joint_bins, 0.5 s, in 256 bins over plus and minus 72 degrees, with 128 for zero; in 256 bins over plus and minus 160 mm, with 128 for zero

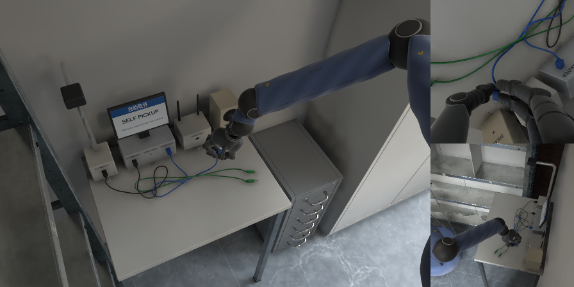R joints 96 35 -126 98 -40 -17 110, 869 -194 67, 38 11 -92, 71 61 36, 2, tips 0 -25 181, 15 -3 167, -15 1 171. Torso joints 867. Base. Camera 166 247 1166, 53 -33 -78, -51 -86 2

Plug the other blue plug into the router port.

113 149 133 129 181 147 73 0 128 128 128 128 128 128 128 128 128 129 128 128 128
